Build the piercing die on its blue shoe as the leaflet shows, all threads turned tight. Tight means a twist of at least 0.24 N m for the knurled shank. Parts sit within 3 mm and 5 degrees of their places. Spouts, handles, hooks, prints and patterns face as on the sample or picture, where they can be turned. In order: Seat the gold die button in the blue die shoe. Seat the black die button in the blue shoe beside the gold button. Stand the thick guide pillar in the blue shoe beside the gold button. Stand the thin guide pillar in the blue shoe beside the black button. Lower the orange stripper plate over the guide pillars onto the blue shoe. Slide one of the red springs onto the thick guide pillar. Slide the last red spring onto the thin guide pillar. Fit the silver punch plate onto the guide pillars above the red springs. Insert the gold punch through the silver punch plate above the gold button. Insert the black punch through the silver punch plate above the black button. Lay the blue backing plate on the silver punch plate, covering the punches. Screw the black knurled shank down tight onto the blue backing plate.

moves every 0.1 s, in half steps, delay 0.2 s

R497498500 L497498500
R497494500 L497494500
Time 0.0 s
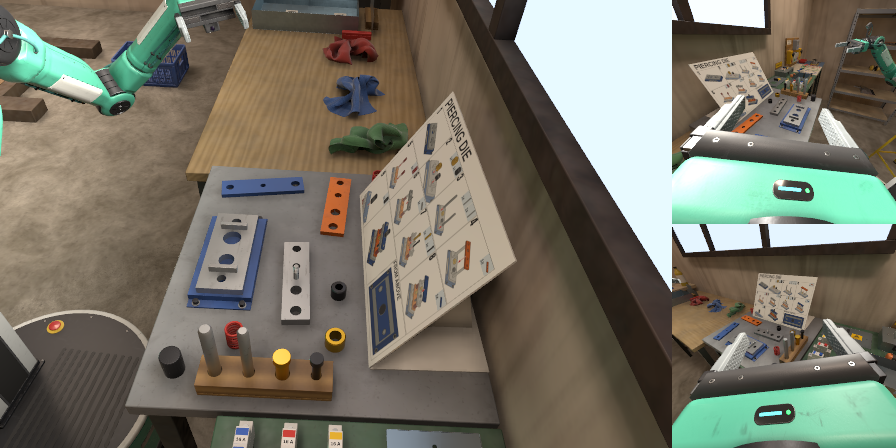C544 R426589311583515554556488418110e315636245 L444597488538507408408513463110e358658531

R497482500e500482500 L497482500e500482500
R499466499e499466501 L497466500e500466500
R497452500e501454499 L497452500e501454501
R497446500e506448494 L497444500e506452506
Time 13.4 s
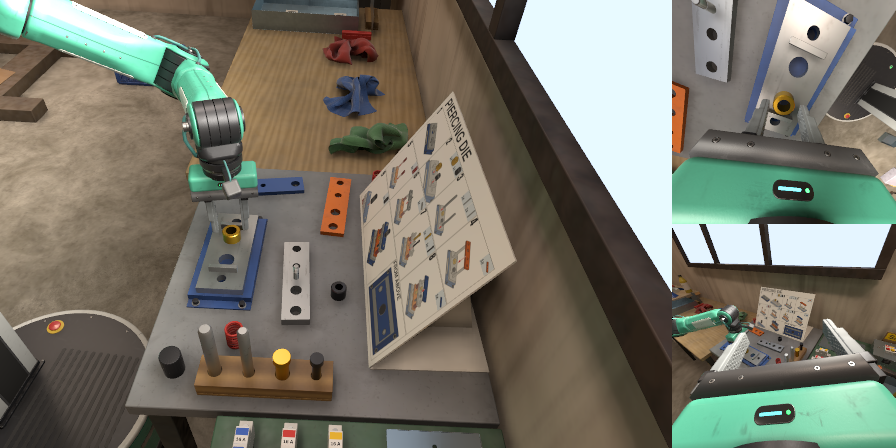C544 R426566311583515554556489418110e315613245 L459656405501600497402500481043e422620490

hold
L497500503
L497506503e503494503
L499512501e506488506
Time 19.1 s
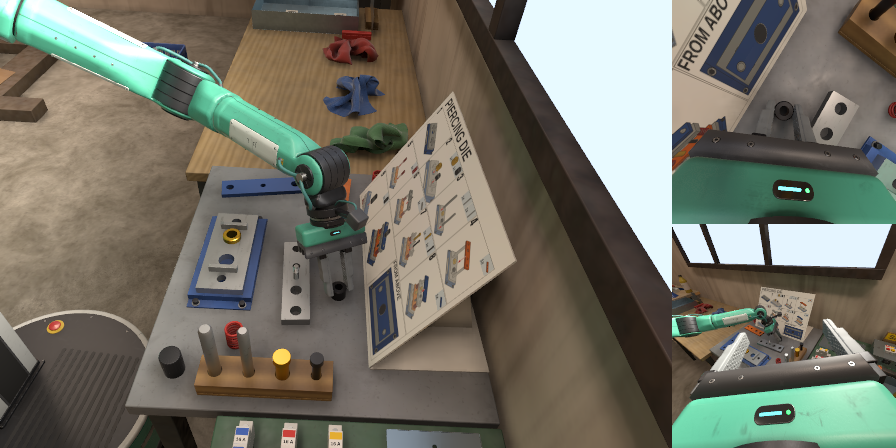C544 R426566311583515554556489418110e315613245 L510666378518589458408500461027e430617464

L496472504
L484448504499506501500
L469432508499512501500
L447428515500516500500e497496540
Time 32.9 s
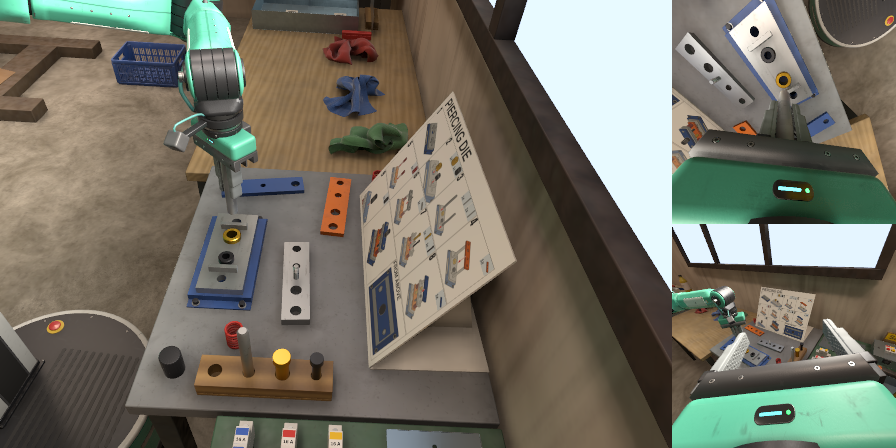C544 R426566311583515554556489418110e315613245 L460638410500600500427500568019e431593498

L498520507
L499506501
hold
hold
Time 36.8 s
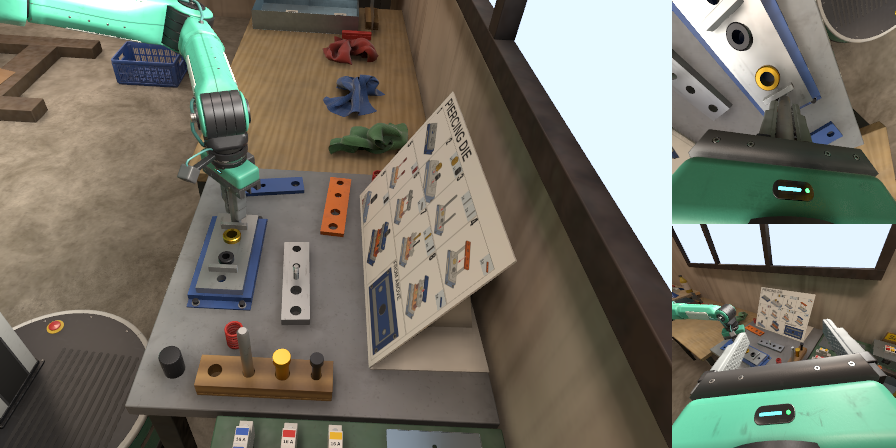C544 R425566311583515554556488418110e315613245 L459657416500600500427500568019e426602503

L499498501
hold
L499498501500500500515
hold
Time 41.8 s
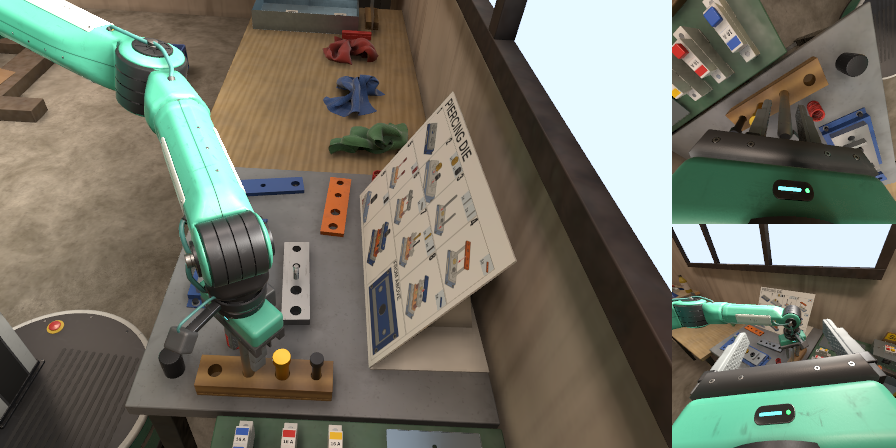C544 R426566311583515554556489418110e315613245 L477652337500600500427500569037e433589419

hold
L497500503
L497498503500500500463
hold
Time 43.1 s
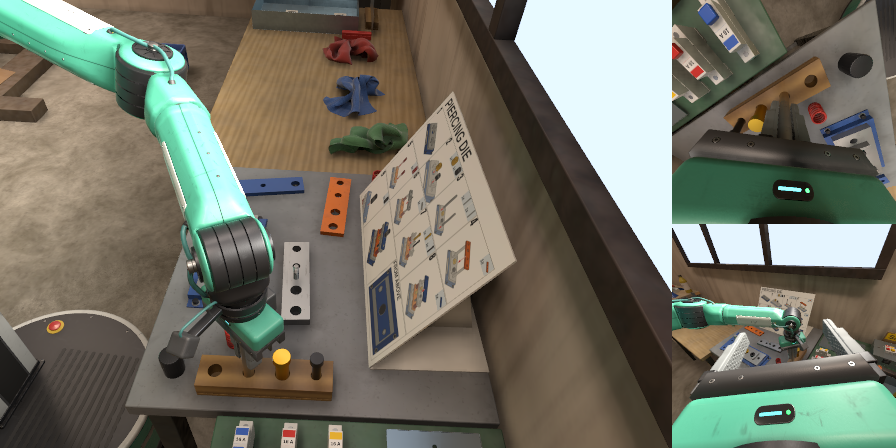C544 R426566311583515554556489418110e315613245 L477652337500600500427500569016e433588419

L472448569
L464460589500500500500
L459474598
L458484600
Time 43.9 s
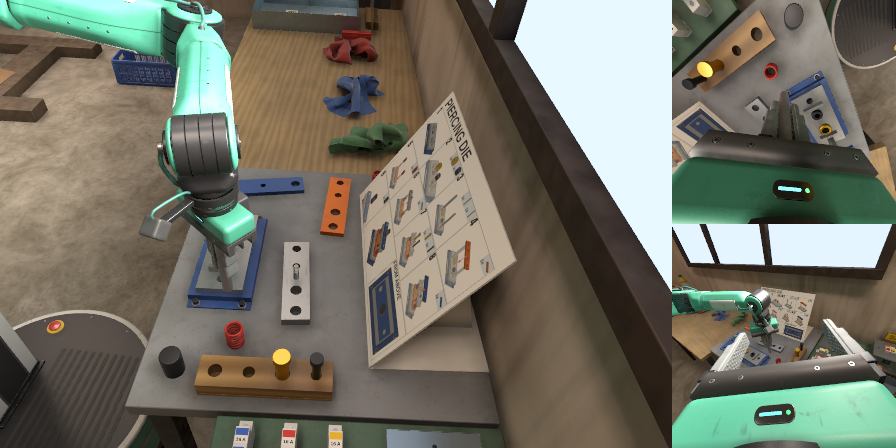C544 R426566311583515554556489418110e315613245 L465637366501600499427501569016e441586457

L483544537
L493530515
L497514506
L497504503
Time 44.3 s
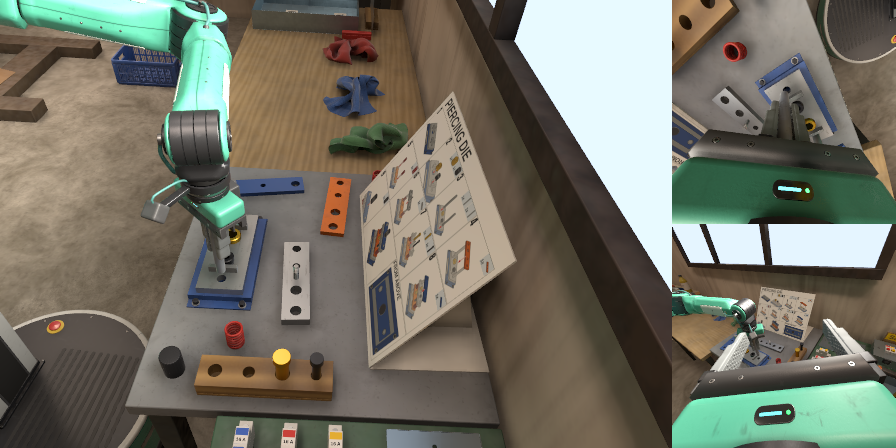C544 R426566311583515554556489418110e315613245 L459644379500600500427500569016e439591471

hold
hold
hold
hold
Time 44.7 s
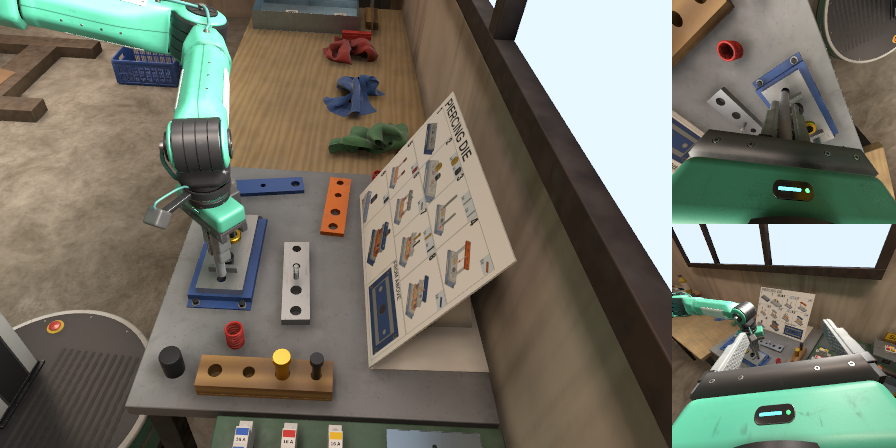C544 R426566311583515554556489418110e315613245 L459648380500600500427500569016e439593472

hold
L497502503
L494508503
L494512503
L497512503
L499512501
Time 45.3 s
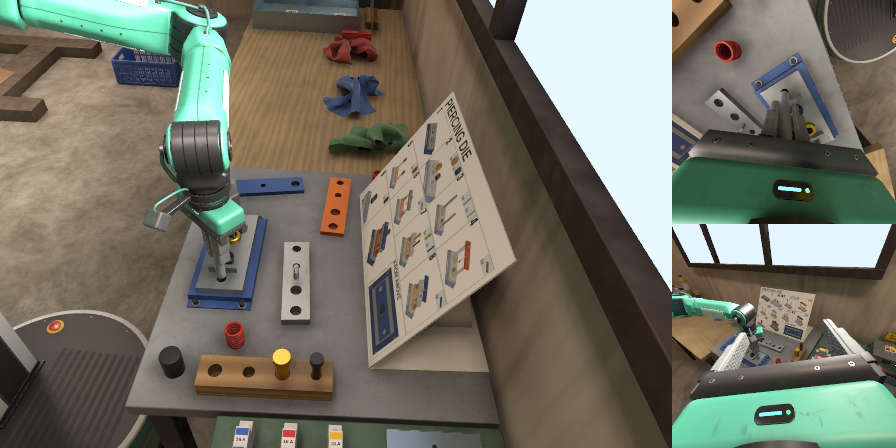C544 R426566311583515554556489418110e315613245 L459649380500600500427500569016e439593472

L499512501
L497512503
L499520501
L499526501
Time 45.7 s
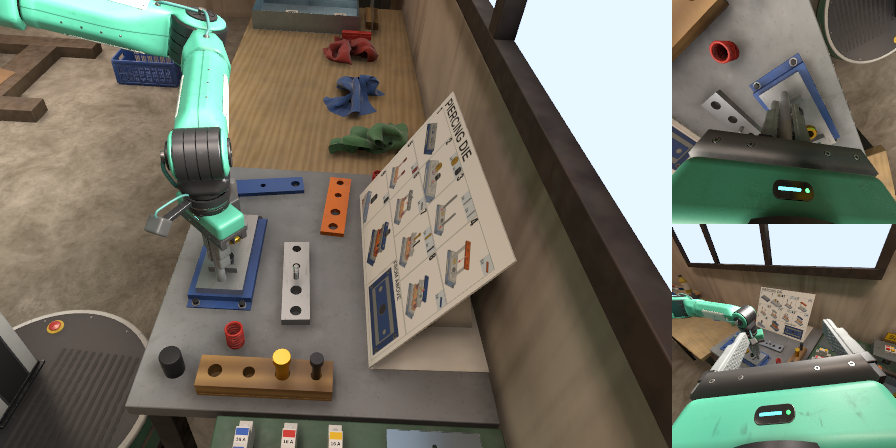C544 R426566311583515554556488418110e315613245 L459652380500600500427500569016e438594472

L500530503
hold
hold
L500532503
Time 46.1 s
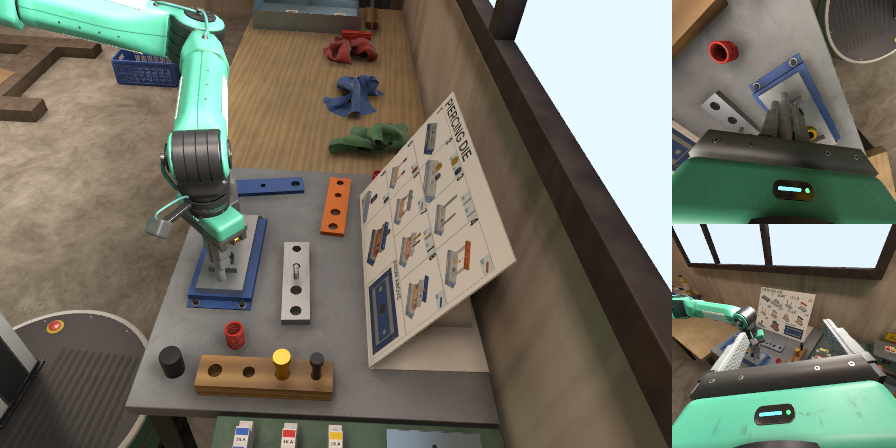C544 R426566311583515554556488418110e315613245 L459652380500600500427500569016e438595471

L500536503
L499542504
L499544504
L500544503
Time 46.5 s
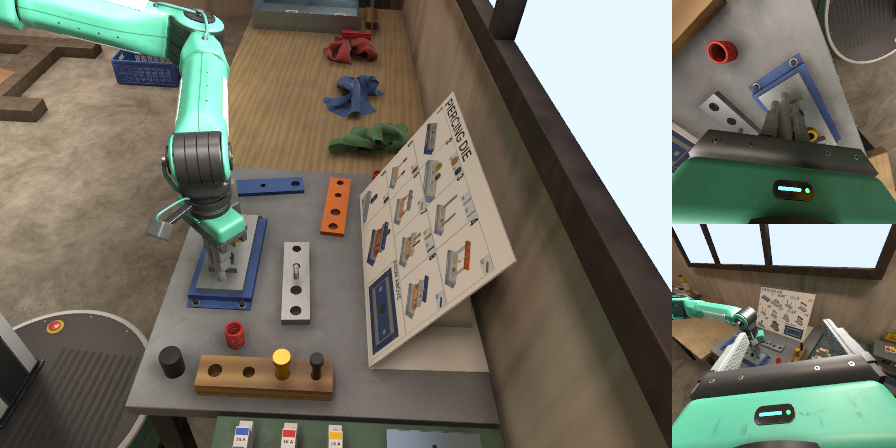C544 R426566311583515554556488418110e315613245 L459653380500600500427500569016e438595471

L500542503
L500542503
L500544503
L500544503
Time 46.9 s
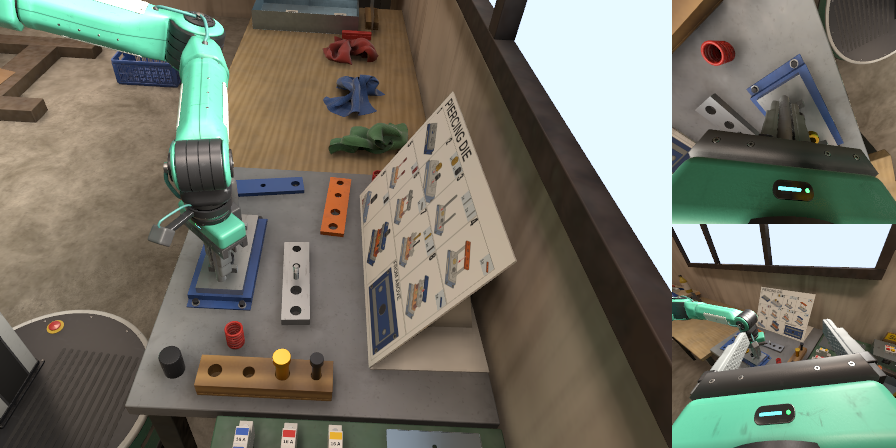C544 R426566311583515554556488418110e315613245 L459657380500600500427500569016e438597471

L500546503
hold
hold
L500530503
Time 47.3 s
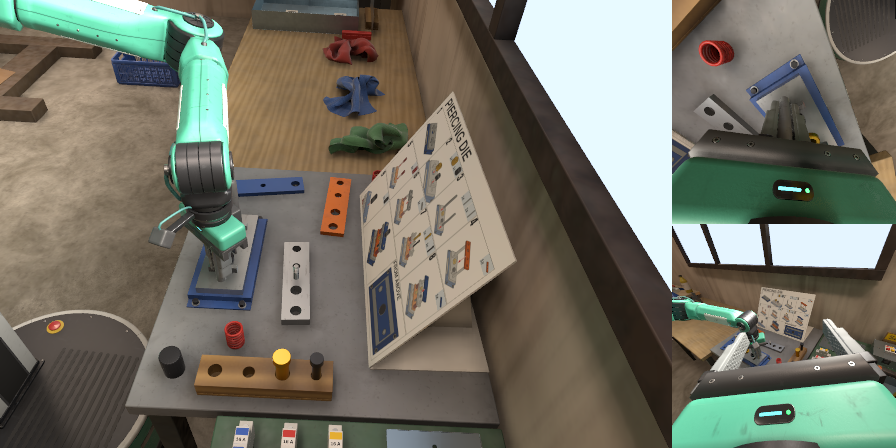C544 R425566311583515554556488418110e315613245 L459657380500600500427500569016e438597471

L500514503
L499506501
L499498501
hold
L499498501500500500516
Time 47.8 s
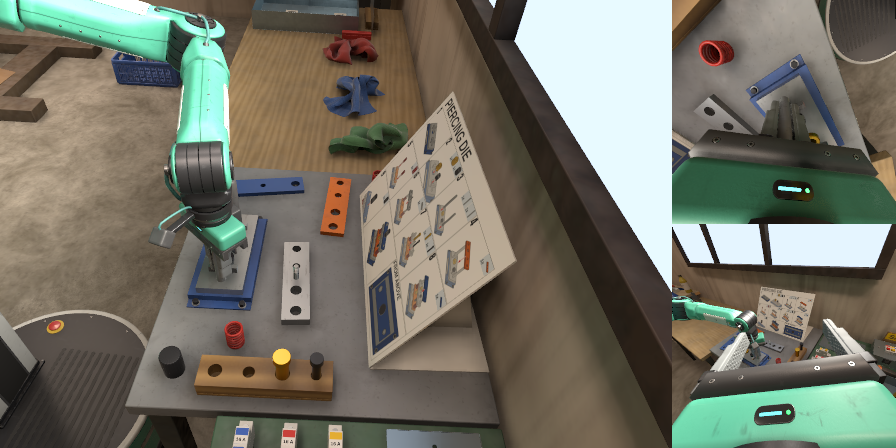C544 R426566311583515554556489418110e315613245 L459657380500600500427500569016e438597471

hold
hold
hold
L499496504
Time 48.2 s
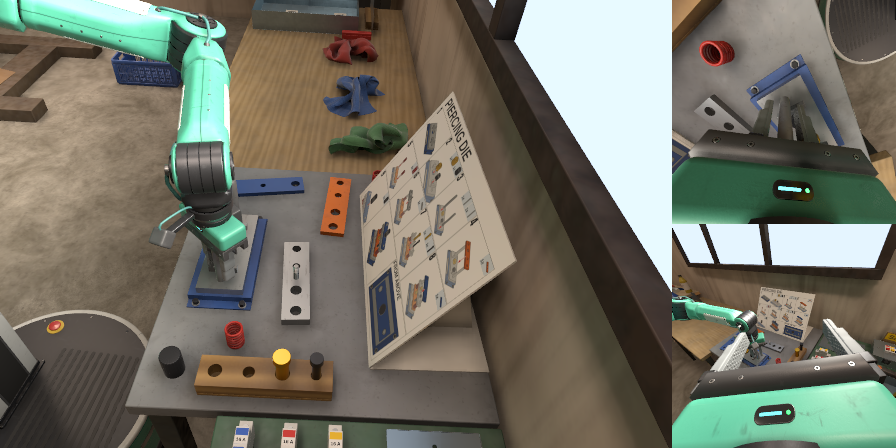C544 R426566311583515554556489418110e315613245 L459657380500600500427500569032e438597471

L497486503
L497472503
L499450501
L499430501e507474499
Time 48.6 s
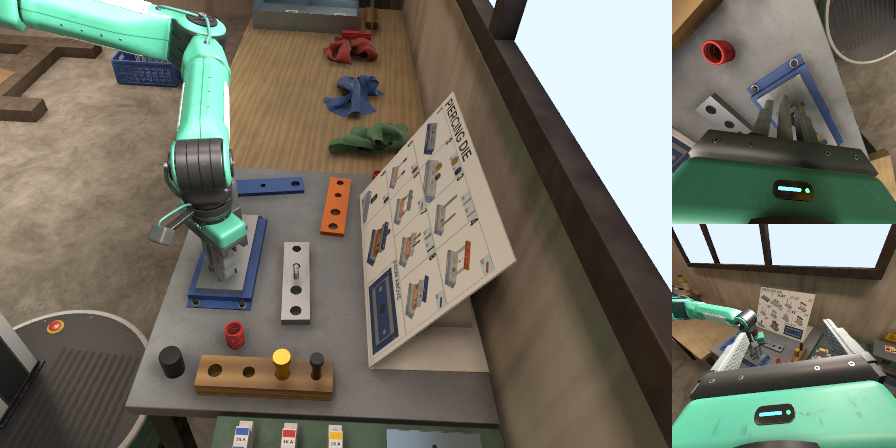C544 R426566311583515554556489418110e315613245 L459655380500600500427500569032e438596472

L496422501
L497420503500498500500
L500422506500488500500
L506428511500476500533
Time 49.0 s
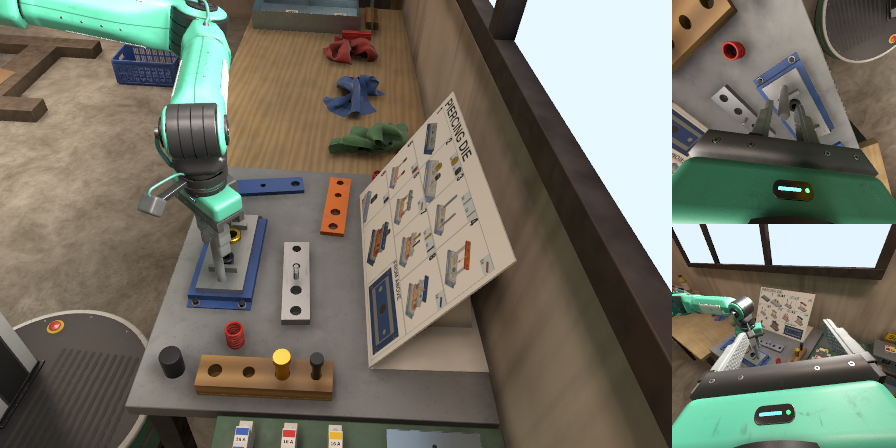C544 R426566311583515554556489418110e315613245 L458640380500600500427500569032e439591472

L517436523499456501500
L526448536497438500500
L532460544496430501500
L535472547496430501500
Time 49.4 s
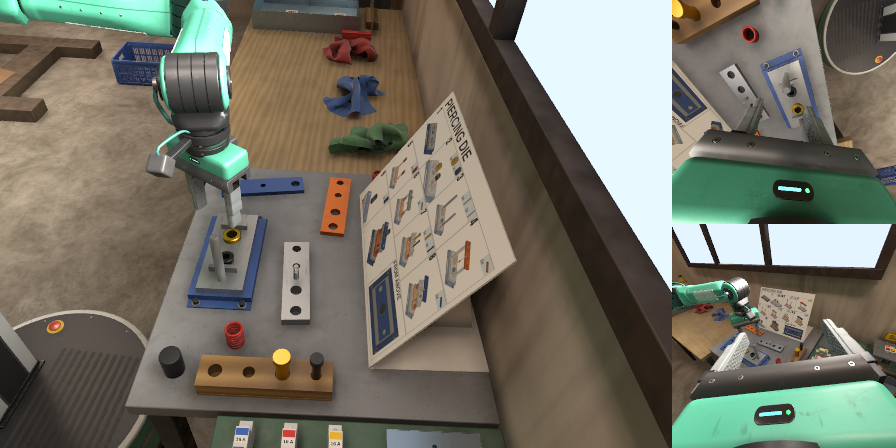C544 R426566311583515554556489418110e315613245 L461625384500600499412500548065e440583473

L538484547497430500500
L539492546497430500500
L539500546497430500500
L536506546497430497500
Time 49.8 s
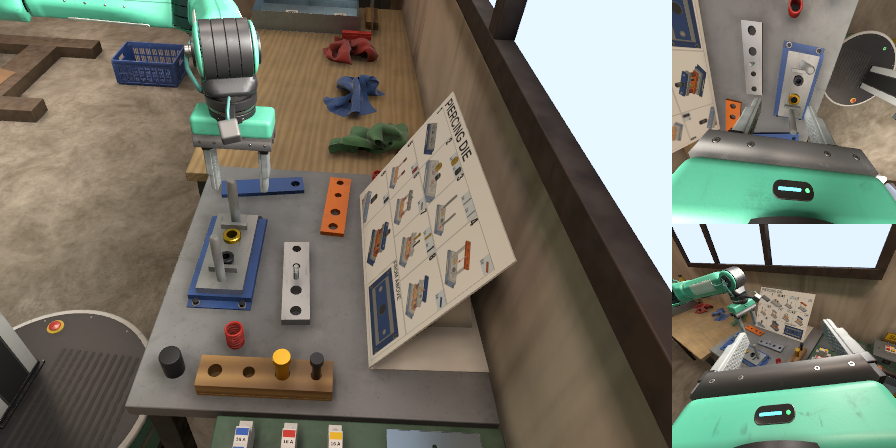C544 R426566311583515554556489418110e315613245 L470620393500600497400500496065e439581481

L535510544497430497500
L533512543497430497500
L535514541497430497500
L535518541497430497500
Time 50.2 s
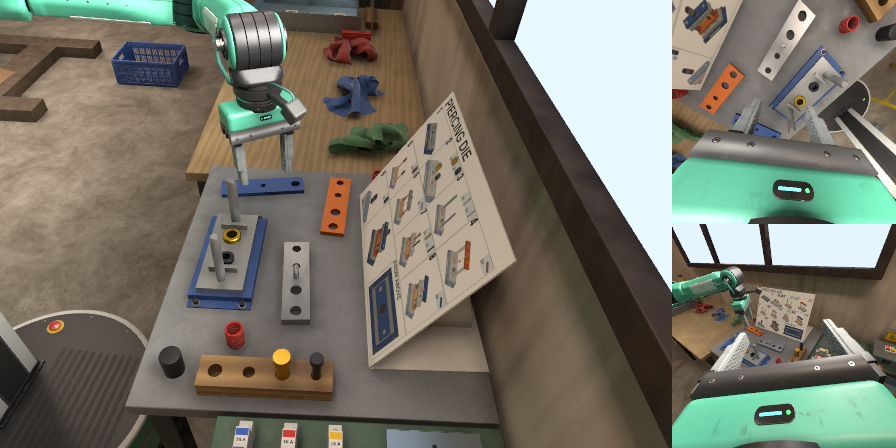C544 R426566311583515554556489418110e315613245 L478622403503600496416500446065e437583488

L532522541499430499500e491520514
L531522540499430499500e491522511
L531522540499430496500
L531526540499430496500
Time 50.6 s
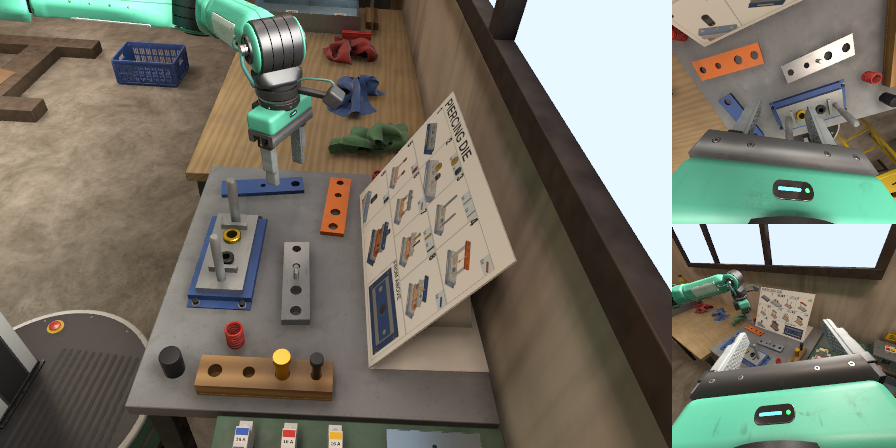C544 R426566311583515554556489418110e315613245 L486627411507600497455500410065e435586492

L531526540500430497500
L531528540500430497500
L529528539501430496500
L528530540501430496500
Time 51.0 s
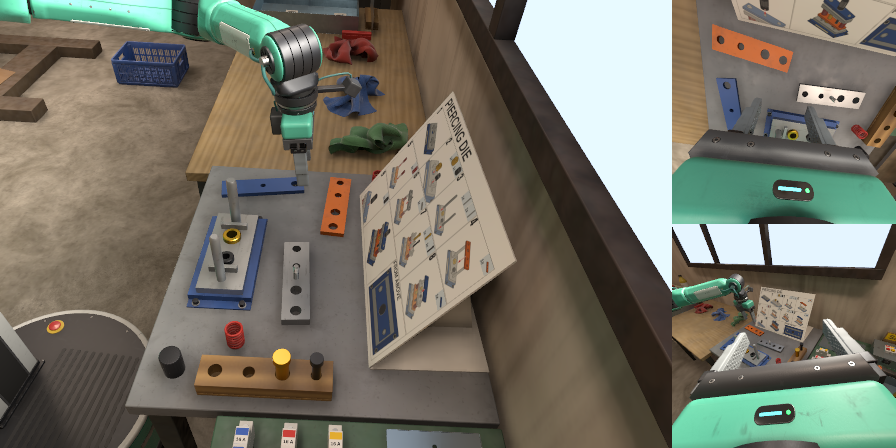C544 R426566311583515554556489418110e315613245 L493632420510600501507500400065e433589494

L528532540501430496500
L528534540500430497500
L529536539500430497500
L528540537503430497500
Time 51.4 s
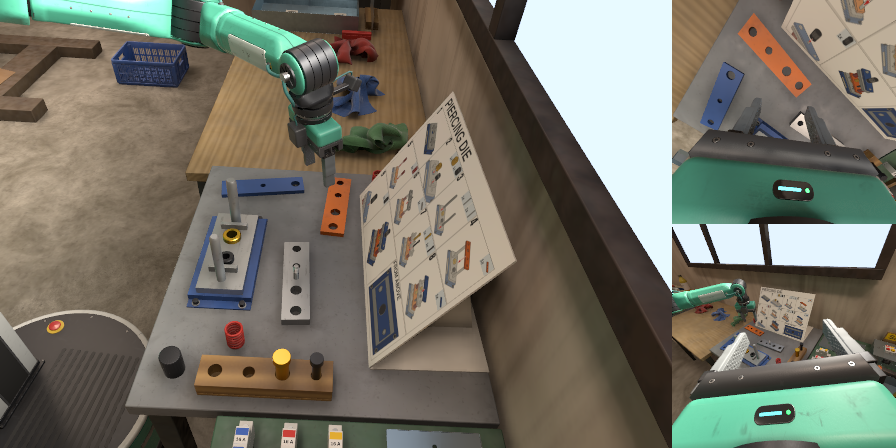C544 R426566311583515554556489418110e315613245 L499639427510599506552500414065e433593494

L525546537504432499500
L524550536503432497500
L518554530503436497500
L512556521501446499500
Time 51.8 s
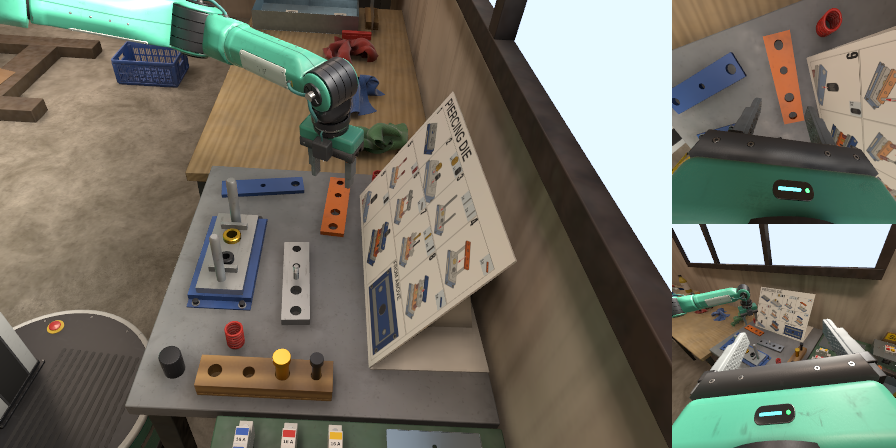C544 R426566311583515554556489418110e315613245 L506649436506599513591500458065e433597491

L507546513501470499500
L501532507
L500514503500500500500
hold
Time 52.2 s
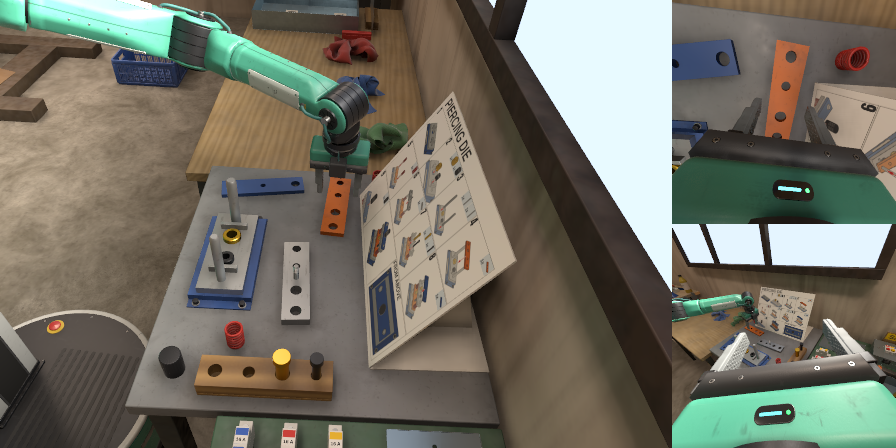C544 R426566311583515554556489418110e315613245 L509661440502599516599500489065e433602487

L499498501
hold
hold
L497498503
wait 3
L497508503
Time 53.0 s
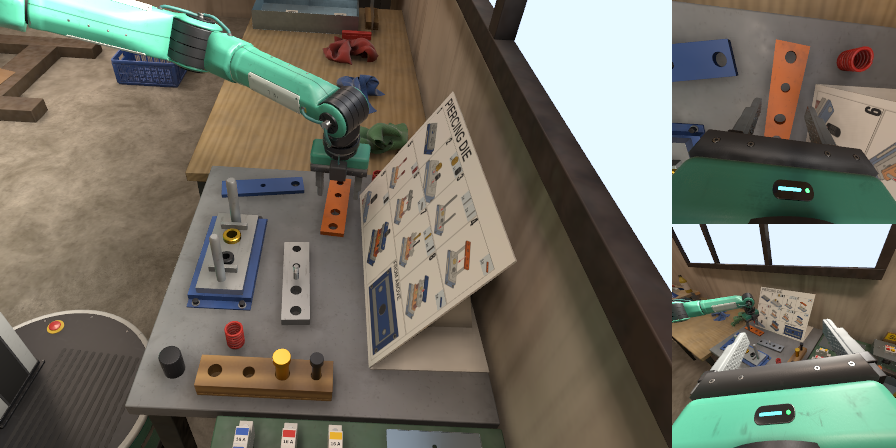C544 R426566311583515554556489418110e315613245 L509662440502599516599500489065e432602486

L496518501
L496526501499498499500
L497528500
L499522501
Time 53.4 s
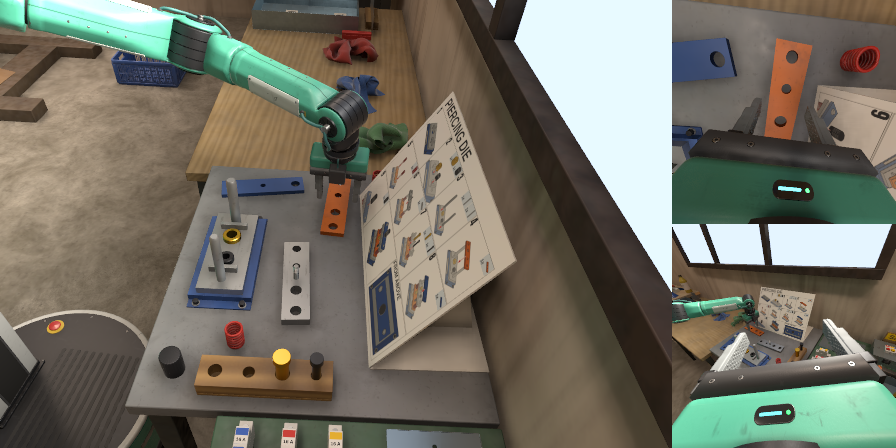C544 R426566311583515554556489418110e315613245 L509665440502599516599500489065e432603486

L499514501500500500460
L499506501500500500460
L499502501500500500460
L499500501500500500490
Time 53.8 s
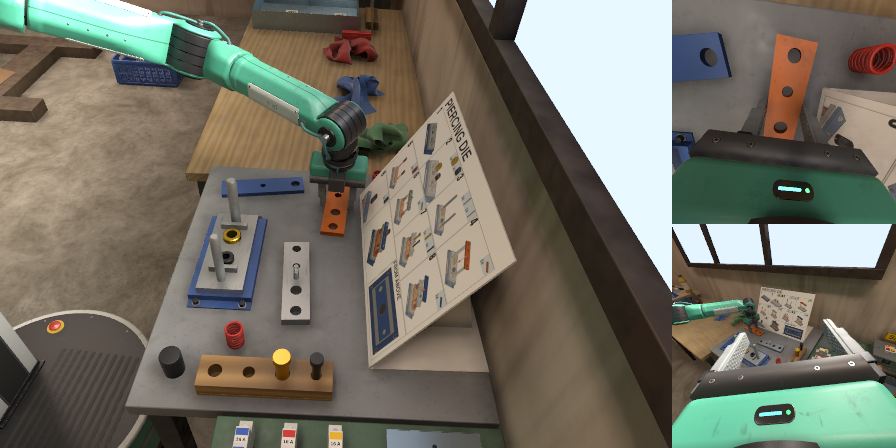C544 R426566311583515554556489418110e315613245 L509669440502599515599500490048e432605485

L499498501500500500490
L497488500500500500490
L497472500500504500500
L494442497501524499500
L490418493501546499500
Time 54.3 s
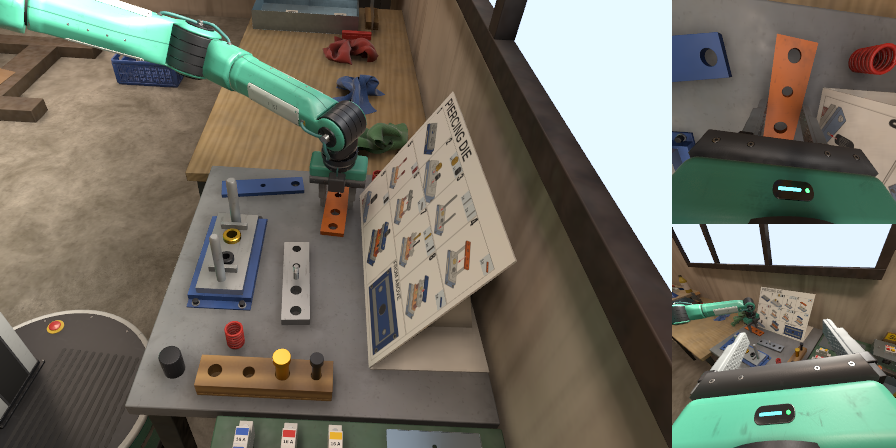C544 R426566311583515554556489418110e315613245 L509669440502599515599500490048e432605485

L485406487500560500500
L480408480500566500500
L476416476500568500500
L473422473500570500500
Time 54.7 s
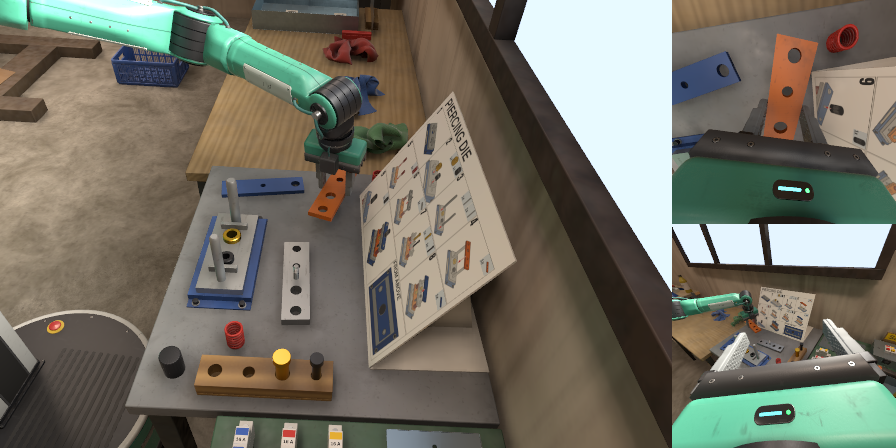C544 R426566311583515554556489418110e315613245 L508657438506599515594500466048e432599491

L473426473500570500500
L472430471500568500500
L472432469500568500500
L471434467500568500500
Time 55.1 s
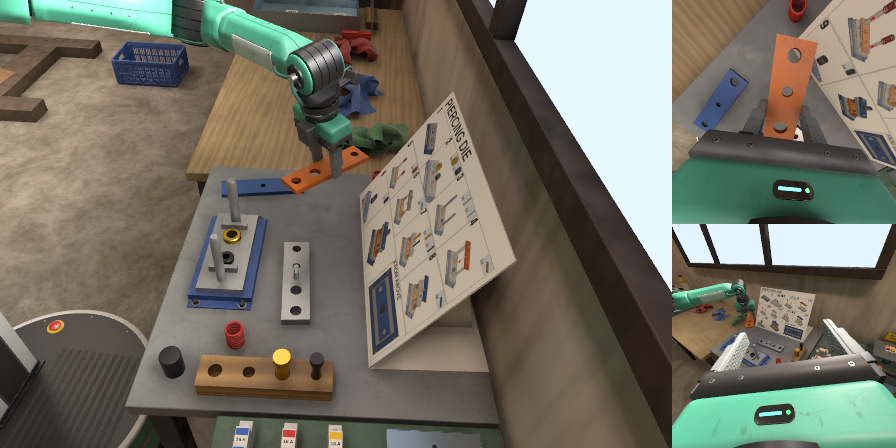C544 R426566311583515554556489418110e315613245 L502638432513599510559500419048e432592496

L469434468500570500500
L468436470500570500500
L466436468500568500500
L465438464500568500500
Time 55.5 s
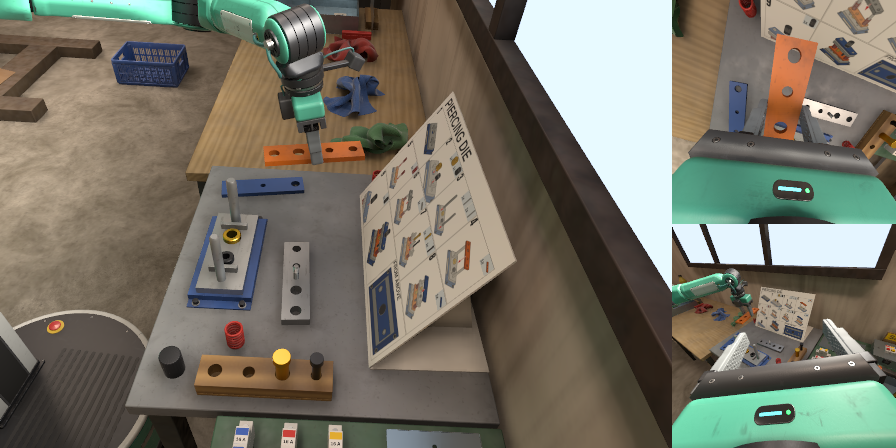C544 R426566311583515554556489418110e315613245 L496625425516599502510500401048e433585498

L462442461500568500500
L460448458500570500500
L454458456500570500500
L450472451500568500500
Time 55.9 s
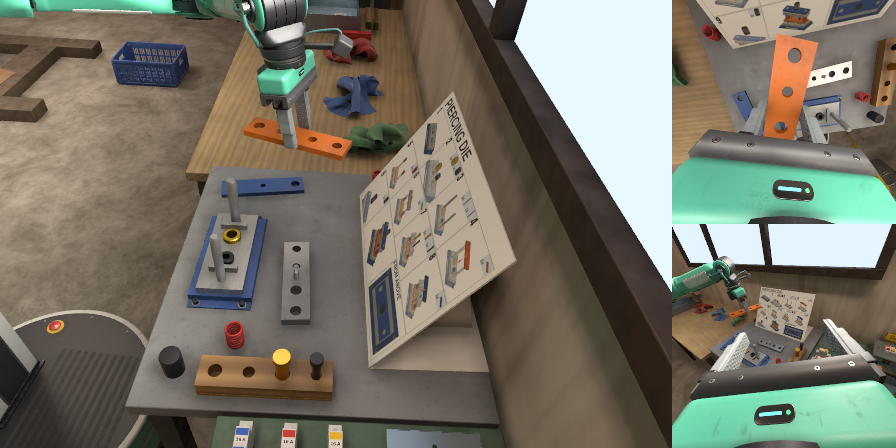C544 R426566311583515554556489418110e315613245 L489612417515599494459500409048e434580498

L448498450500568500500
L451526453500568500500
L458552460500568500500
L465568470500568500500
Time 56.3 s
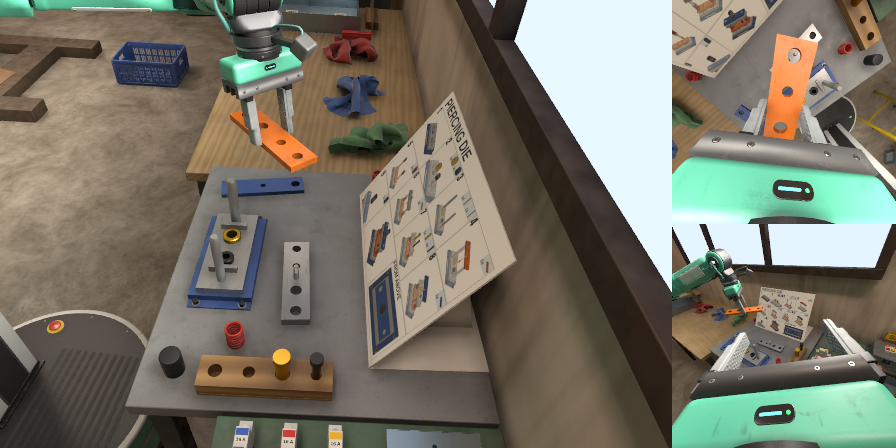C544 R426566311583515554556489418110e315613245 L479607406510599488418501443048e435578494

L475576480499560501500
L483570488499550501500
L490552496500530500500
L494532500
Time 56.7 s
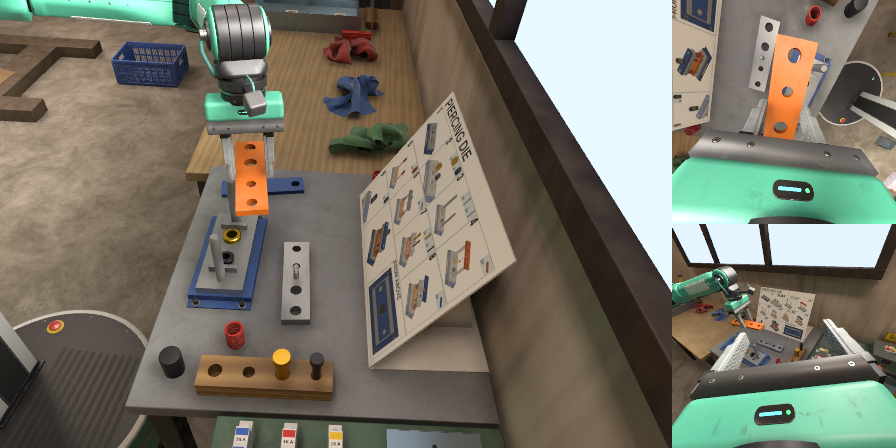C544 R426566311583515554556489418110e315613245 L471622398502599485401500489048e435586491

L496512501
hold
hold
hold
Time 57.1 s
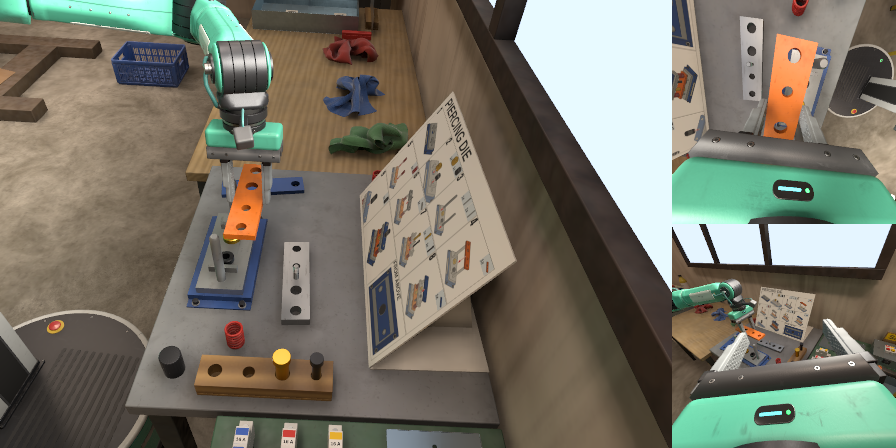C544 R426566311583515554556489418110e315613245 L470631397500599485400500502048e435590491

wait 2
L486496503
L473498504
L460500505
L455500505
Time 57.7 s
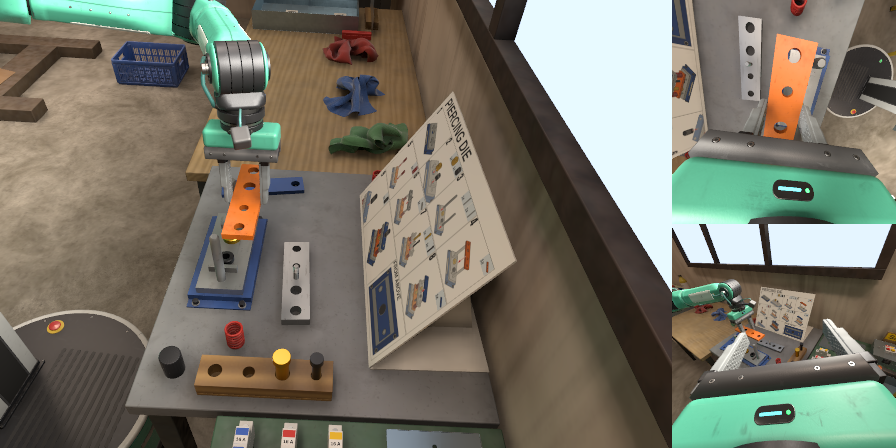C544 R426566311583515554556489418110e315613245 L469632397500599485400500502048e434590491

L459504504
L469508502
L482510501
L491510503
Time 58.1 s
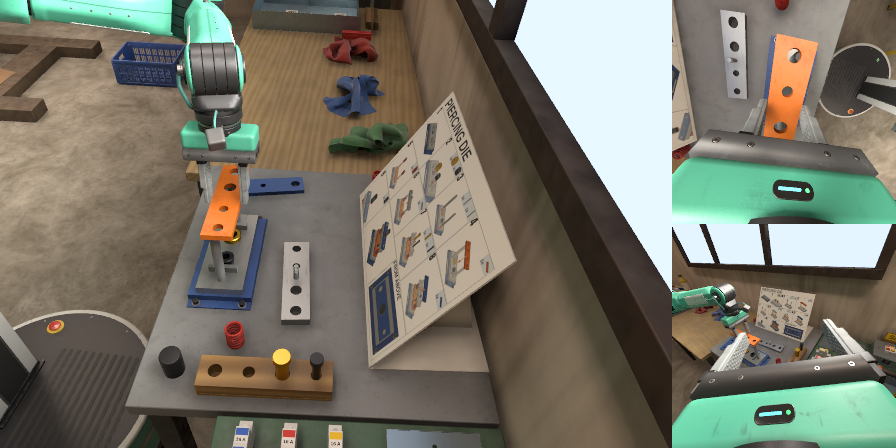C544 R426566311583515554556489418110e315613245 L460633398500599485400500502048e433592494

L497512503
L497516503
L499528504
L500538503
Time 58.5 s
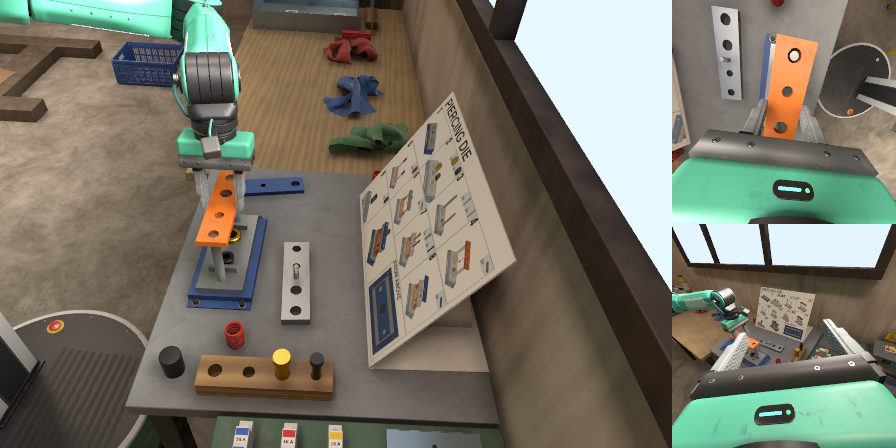C544 R426566311583515554556489418110e315613245 L459637397500599484400500502048e432593495

L500544503
L500544503
L500546503
L500544503
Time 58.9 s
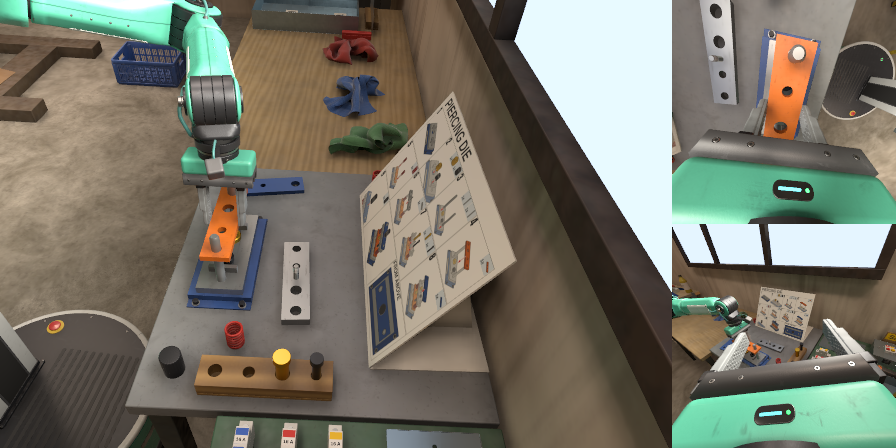C544 R426566311583515554556489418110e315613245 L459646397500599484400500502048e431598495

L500536503
L500526503
L500516503
L500510503
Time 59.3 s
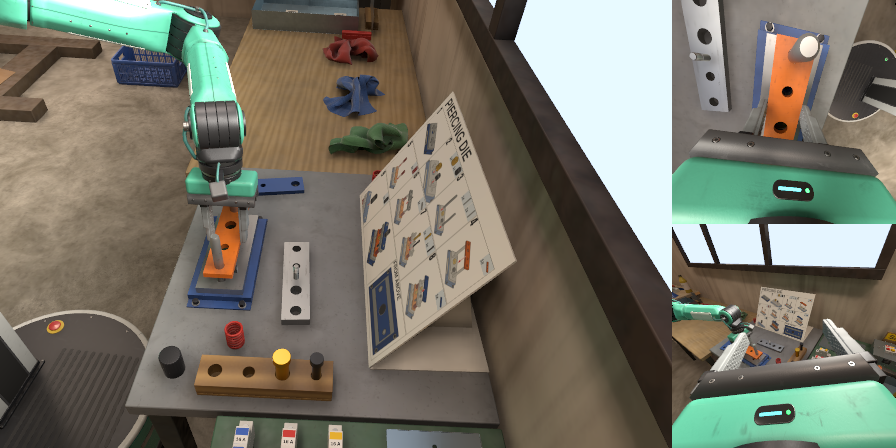C544 R426566311583515554556489418110e315613245 L459656397499599484400500502048e429602495

L500502503
L500502503
hold
hold
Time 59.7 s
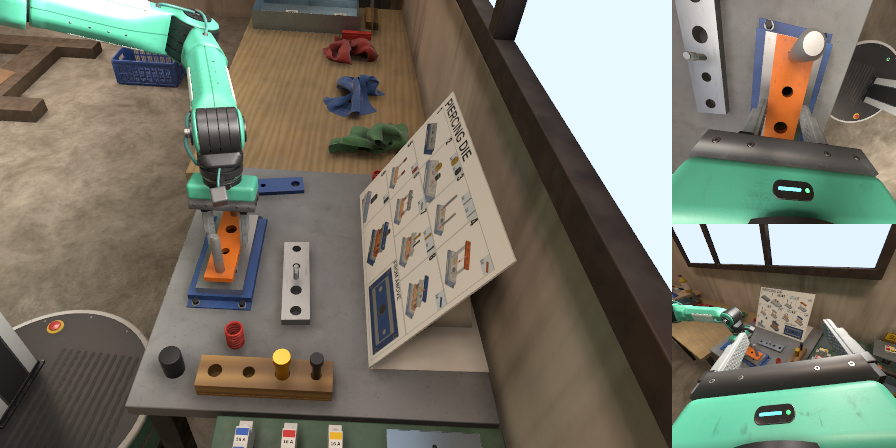C544 R426566311583515554556489418110e315613245 L459658397500599484400500502048e429604495

L500496503500500500500
hold
hold
hold
L499496501
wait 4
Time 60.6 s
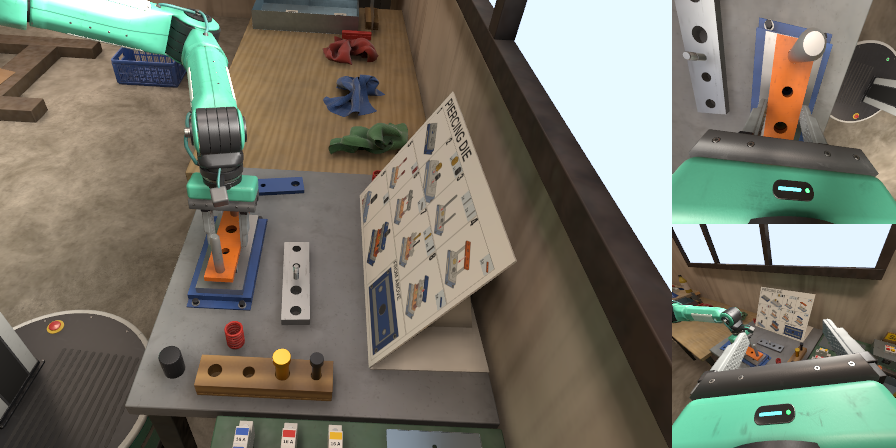C544 R426566311583515554556489418110e315613245 L459658397499599484400500502048e429604495

hold
hold
hold
L499498501500500500512
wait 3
L497498503
L497492503
L500480503500498497500
